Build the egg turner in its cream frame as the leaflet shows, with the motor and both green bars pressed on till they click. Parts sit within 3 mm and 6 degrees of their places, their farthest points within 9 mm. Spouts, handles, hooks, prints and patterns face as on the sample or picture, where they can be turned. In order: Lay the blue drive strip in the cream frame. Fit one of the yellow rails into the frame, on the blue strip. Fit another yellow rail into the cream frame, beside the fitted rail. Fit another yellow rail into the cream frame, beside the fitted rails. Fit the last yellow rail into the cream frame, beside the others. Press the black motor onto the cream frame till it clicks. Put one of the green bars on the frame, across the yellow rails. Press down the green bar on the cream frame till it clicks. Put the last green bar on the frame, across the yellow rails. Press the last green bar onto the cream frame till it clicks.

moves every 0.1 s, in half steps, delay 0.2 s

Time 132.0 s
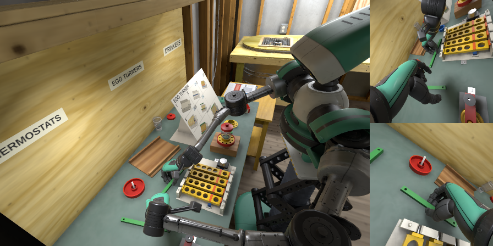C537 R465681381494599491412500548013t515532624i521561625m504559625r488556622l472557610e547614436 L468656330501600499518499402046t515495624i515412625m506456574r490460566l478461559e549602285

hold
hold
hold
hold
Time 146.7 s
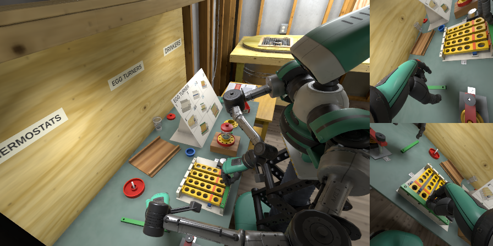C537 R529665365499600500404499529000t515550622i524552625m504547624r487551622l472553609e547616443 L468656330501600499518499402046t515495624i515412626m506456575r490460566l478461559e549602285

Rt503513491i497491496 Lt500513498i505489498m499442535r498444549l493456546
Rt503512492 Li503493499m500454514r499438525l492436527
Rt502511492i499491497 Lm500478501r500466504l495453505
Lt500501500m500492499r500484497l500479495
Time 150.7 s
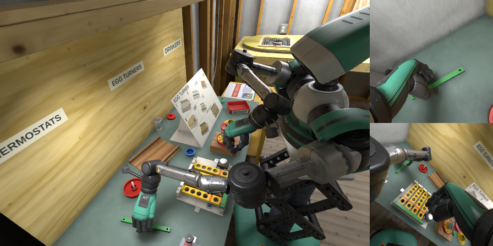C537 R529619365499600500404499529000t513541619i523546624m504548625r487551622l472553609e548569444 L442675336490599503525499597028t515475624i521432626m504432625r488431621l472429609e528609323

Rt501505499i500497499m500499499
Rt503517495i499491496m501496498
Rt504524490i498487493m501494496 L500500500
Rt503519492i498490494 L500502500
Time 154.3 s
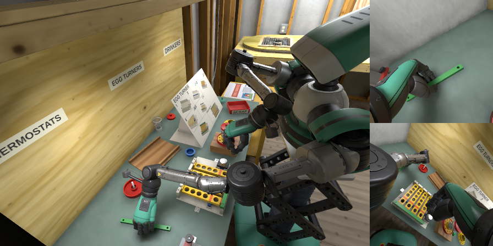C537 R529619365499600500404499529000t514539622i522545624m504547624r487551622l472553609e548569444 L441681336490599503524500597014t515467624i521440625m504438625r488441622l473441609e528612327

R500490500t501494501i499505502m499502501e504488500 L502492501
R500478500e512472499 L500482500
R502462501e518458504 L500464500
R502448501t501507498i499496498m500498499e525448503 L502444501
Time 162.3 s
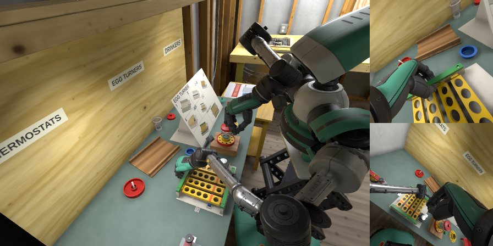C537 R529596366499600500404499529000t513542621i520548624m505548624r487551622l472553609e561546444 L486672388505599511590500457012t516466623i521440625m505440624r488440621l472441610e540605295

Li500498500l500497500
Rm500501500 Lt500502500m500499500
Rt502510496i499494497m500498498 Lm500501500
Rt503521491i499488494m501495496
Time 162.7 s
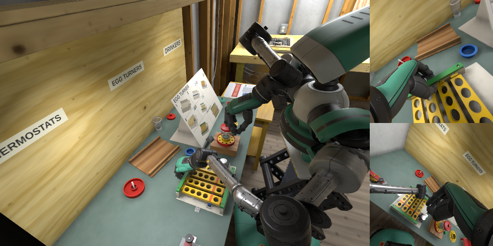C537 R529596365499600500404499529000t514537622i522550625m504549625r487551622l472553609e561546444 L486672387505599511590500457016t515468623i521437625m505437624r488437621l472438610e540606295

Rt503523490i498487494m501494497 Lt500501500i500499500m500499501r500498500l500496499
Rt502512496i498493497m500497499 Lt500502500l500495499
Rt501501500i497499499m500499500 Lt500502501i500499500m499498501
Rt500492503i498503501m499501501
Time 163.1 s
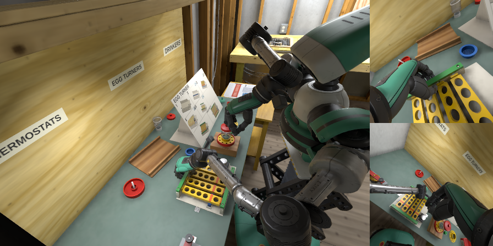C537 R529596365499600500404499529000t514543620i524546624m505548623r487551622l472553609e561546444 L486672387505599511590500457018t515469623i521437625m505437624r488436621l473436610e540606295

Rt500492502
L500498500i500499500
Rt501503499i500497499m500499499 L500492500m500499500
Rt502516494i499491496m501496498 L500484500
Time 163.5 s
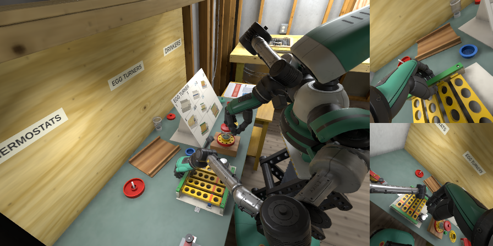C537 R529596365499600500404499529000t514538622i522550625m504549625r487551622l472553609e561546444 L486672387505599511590500457021t515471624i521436625m504436625r488435621l473432609e540606295

Rt504525489i498486493m501494496 L500476500
Rt503517493i498490495m501496498 L500472500497500501500t500496500i500502500m500503500r500503500l500503500
Rt502506498i500495498m500498499 L501476498495500502500t500495500i500504500m500504500r500504500l500505500
Rt501497501i502499500m500501500 L503484499492500503500t500495500m500504500r500504500
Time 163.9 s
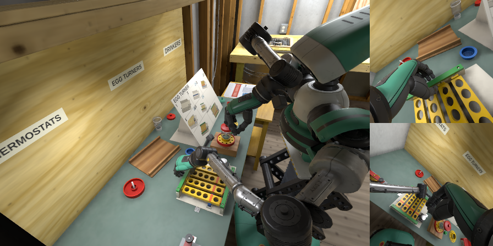C537 R529596365499600500404499529000t514542621i521548624m504548624r487551622l472553609e561546444 L486669387505599511590500457022t515471624i521435625m504435625r488435621l473432609e540605295

Rt500493502i501502501m500501501 L505492498488500506500t500496500i500504500m500504500r500504500l500505500
L505498498487500505500t500496500i500504500m500504500r500504500l500504500
L504500500489500504500t500496500i500504500m500504500r500504500l500505500
Rt502509496i499494497m500497498 L503500499492500503500t500496500i500504500m500504500r500504500l500505500
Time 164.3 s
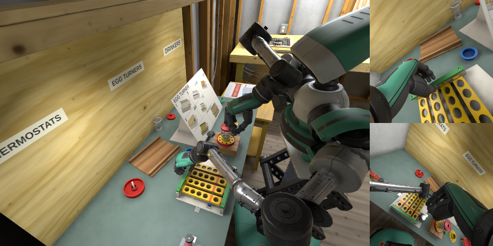C537 R529596365499600500404499529000t514540622i522549625m504549624r487551622l472553609e561546444 L487666387503600506590500457012t515466624i521439625m504439625r488439621l473437609e540603295

Rt503521491i498488494m500494496 Lt500496500i500504500m500505500r500504500l500504500
Rt504523490i498487494m500494496 Lt500496500i500504500m500505500r500504500l500505500
Rt503515494i498491496m500496498 Lt500495500i500504500m500505500r500505500
Rt501504499i497497499m501499500 Li500504500
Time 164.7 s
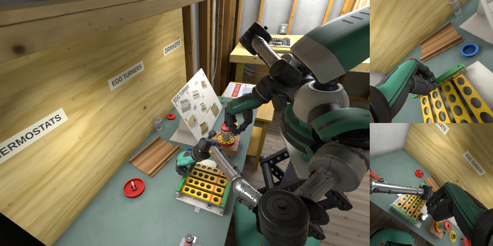C537 R529596365499600500404499529000t514541621i522547624m504547624r487551622l472553609e561546444 L487666386500600500590499457002t515461624i521444625m504444625r488444621l473443609e539603297

Rt500494502i497502501m501501501 Lt500495498i500502499m500501499
Rt500490503i498503501m500502501 Lt501485494i499508497m501503498
Lt501485494m501503498
Rm500501500 Lt500495499i500503499m500501500
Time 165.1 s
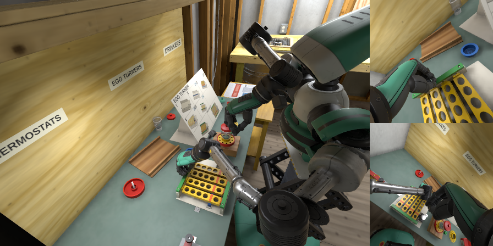C537 R529596365499600500404499529000t514543620i523548625m504548625r487551622l472553609e561546444 L487666386501600500590499457000t515458625i521447626m504449625r488449621l473447609e539603297

Rt501504499i500497499m500498499 L502500501t501498499
Rt502516494i499491496m501495497 Lt500498499i500503499
Rt503525489i498487493m501493496 Lm500501500
Rt503517493i498490496m501496498 Lt500497499i500502499
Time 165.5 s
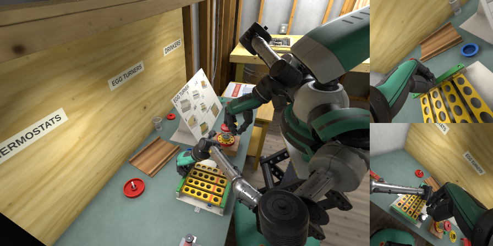C537 R529596365499600500404499529000t514536622i522549625m504549625r487551622l472553609e561546444 L487666386501600500590499457000t515456624i521446626m504449625r488449621l473447609e539603297

Rt502507497i500495498m500498499 L500502500
Rt501497501i501499500m499501501 L500506500
Rt500493502i500502501m499502501 L500510500
L500512500t501496499i499503499
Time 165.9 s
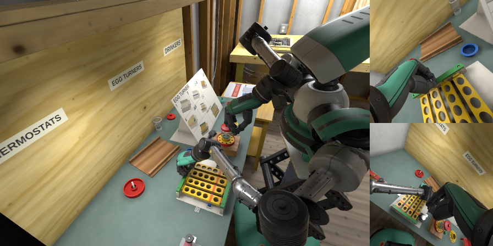C537 R529596365499600500404499529000t514542621i522548625m505548624r487551622l472553609e561546444 L487666386501600500590499457000t515457624i521446625m504449625r488449621l473447609e539603297

Rm500501500 L500500500
Rt501506498i499495498m500498499
Rt502518493i498489495m501495497 Lt500496499i500502500
Rt503524489i498486493m501493496 L500500500t500497499
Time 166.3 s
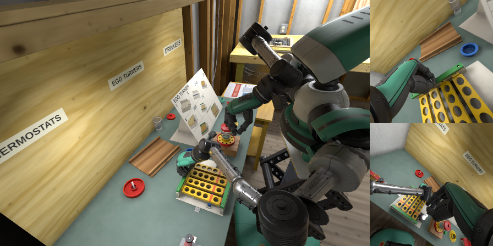C537 R529596365499600500404499529000t514536623i522550626m504550625r487551622l472553609e561546444 L487667387500600500590500457000t515457624i521447625m504450625r488449621l473447609e539603297

Rt503520491i498488494
Ri499488494
Rt504515493i503489495m500496498 Li500502499
Rt503507496i504494497m499498499 L500506500
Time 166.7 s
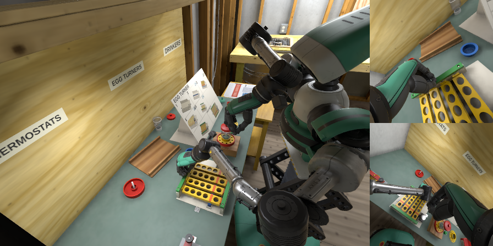C537 R529596365499600500404499529000t513542620i517549625m505548624r487551622l472553609e561546444 L487667386501600500590499457000t515457624i521447626m504450625r488449621l473447609e539603297

Rt502498500i503499500m499501501 L500510500
Rt500491502i501503501m499502501 L502512501
Rm500502501
Rt500496501i500500501m500501500
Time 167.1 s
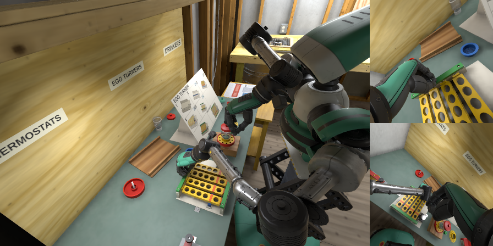C537 R529596365499600500404499529000t514542620i522549625m504548624r487551622l472553609e561546444 L487667387500600500590500457000t515457624i521448625m504450625r488449621l473447609e539603297

Rt502511496i499493497m501497498
Rt503523491i498487494m501494497
Rt503522491i498487494m501494497 L503516499
Rt502512495i498492496m500497498 L503524499
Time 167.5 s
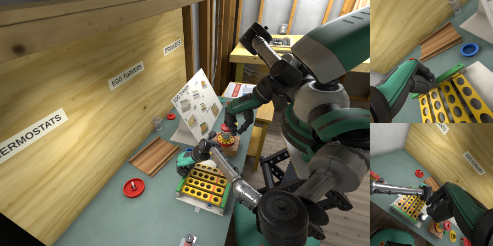C537 R529596365499600500404499529000t514537621i522549625m504549624r487551622l472553609e561546444 L487667387500600500591500457000t515457624i521448625m504450625r488449621l473447609e539604297

Rt501501500i497498500m500499500 L503526499
Rt500492503i497504502m500501501 Lt501494498i500501500
Rt500490503i498503501m500501501 Lt502482493i500506498m500502499
Lt504472486i499512494m501505497
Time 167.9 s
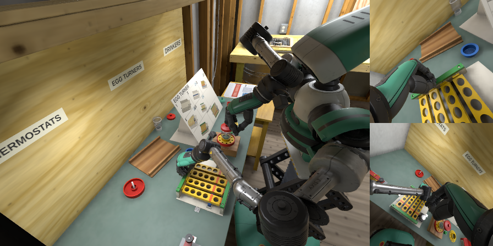C537 R530596365499600500404499529000t514545619i524547624m504548624r487551622l472553609e561546444 L487667387499600501590501457000t514458624i521449624m504451624r488449621l473447609e539604297

Lt504471485i499513494m501506497
Rt501506498i500499499m500498499 L505530498t504475488i498511495m500505498r500504500l500504500
Rt503518493i500494497m500495497 L505536498t503481492i498508497m500503499
Rt503523490i499491495m501494496 L505538498t502487495i498505498m500502499
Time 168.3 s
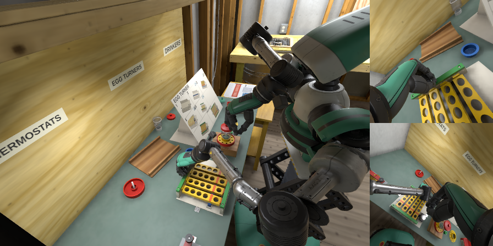C537 R529596365499600500404499529000t514535622i521546624m504549625r487551622l472553609e561546444 L486667387499600501591501458000t515455623i522450624m505451624r488449621l473447609e539604297

Rt502512496i500497498m500498499 Lt503492498i500502500m500500501
Rt502501500i499503501m500500501 Lt502494498i500501500
Rt501493502i499507502m500502501 Lt502492497r500496500l500496500
L504534495t502490497
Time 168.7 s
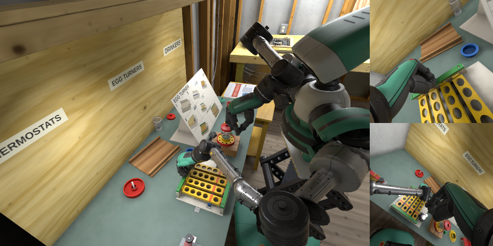C537 R530596365499600500404499529000t513541620i523544623m504548624r487551622l472553609e561546444 L487667387498600501590502457000t514457624i521451624m504452624r488453621l473451609e539604297

Ri500502501m500501500 L504516495t502489496i499501499m500499500
Rt501506498i499496498m500498499 L504494497t503487496i499502499
Rt502518493i498489495m500495497 L501488498t503487495m500501499
Rt503524490i498486493m501493496 L498488499t503487495i500506498
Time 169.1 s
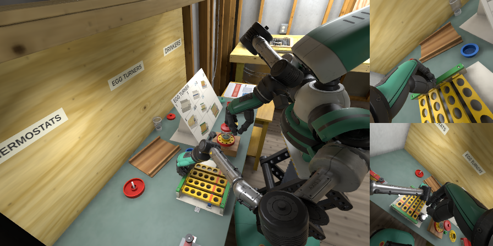C537 R530596365499600500404499529000t514535622i522551626m504549625r487551622l472553609e561546444 L487667387499600501590501457000t514457624i521450624m504451624r488449621l473447609e539604297

Rt503519492i499489495m501495497 L503494499t502487495i500508497m500503499
Rt502508497i501494497m500498499 Lt503486495i499509497m501503499
Rt502499500i502498499m499500500 Lt503485494m501504499
Rt500491503i497505502m499501501 Lt503485493i499510496m501504498
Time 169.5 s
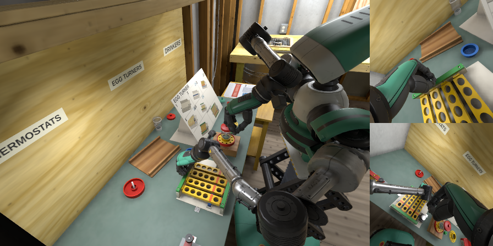C537 R529596365499600500404499529000t513542620i520548624m505548624r487551622l472553609e561546444 L487666387501600500590499457000t514454623i522447625m504450624r488449621l473447609e539603297

L500498500t503485494i499510496
Rt500494502i499501501 L500494500t501495497i500505498m500502499
Rt501506498i499495498m500498499 L500484500t501500499i500501499m499500500
Rt502518493i499489495m501495497 L500470500
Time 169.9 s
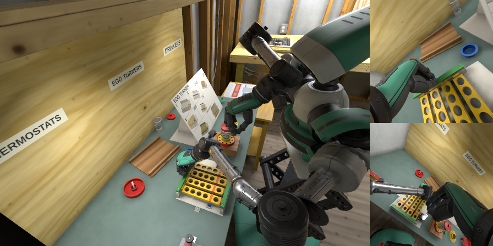C537 R529596365499600500404499529000t514537622i522550625m504549625r487551622l472553609e561546444 L487666387501600500590499457000t514454623i522447625m504450625r488449621l473447609e539603297

Rt503524490i498486493m501494496 L499454502t500501500i500499501m500498501r499498500l499499501e499476497
Rt502515494i498491496m501496498 L499438502t500512502i501489502m500492501r499487502l497489502
Rt501504499i499496499m500499500 L500432500t500528502i502476502m499473503r499476502l498478502
Rt501495501i502500500m499501501 L500432500t500532501i499475500m500472501r500474500l500473500
